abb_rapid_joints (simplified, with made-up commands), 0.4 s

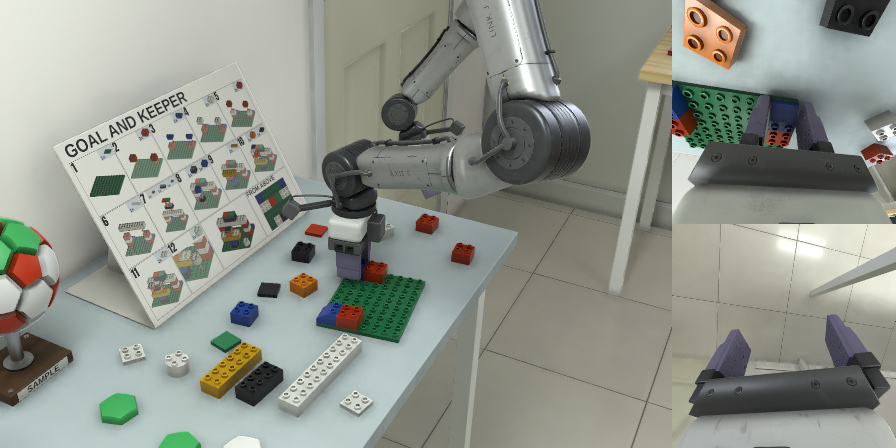R joints -48 1 3 87 25 -66 1, -101 -195 684, -37 36 -85, 37 90 22, 94. L joints -13 41 -51 111 14 -71 25, 163 218 775, 0 0 -100, -51 -86 0, 36. Torso joints 522. Base. Camera 393 1302 1492, -16 -85 -50, -98 19 -1
T_ROB_R: MoveAbsJ [-47.7,0.5,3.0,86.5,25.2,-65.8,1.1], v10, fine, tool0;
T_ROB_R: g_MoveTo 94.0;
T_ROB_L: MoveAbsJ [-13.3,40.6,-50.5,111.1,14.0,-70.8,25.3], v10, fine, tool0;
T_ROB_L: g_MoveTo 35.5;
Set_torso [521.6];
Set_base [0.0,0.0,0.0];

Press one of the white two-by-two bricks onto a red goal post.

T_ROB_R: MoveAbsJ [-47.6,0.5,3.0,86.4,25.2,-65.7,1.1], v10, fine, tool0;
T_ROB_L: MoveAbsJ [-13.5,41.0,-50.4,111.6,13.8,-70.8,25.5], v10, fine, tool0;
T_ROB_L: g_MoveTo 41.6;
Set_base [-0.1,-0.1,0.0];
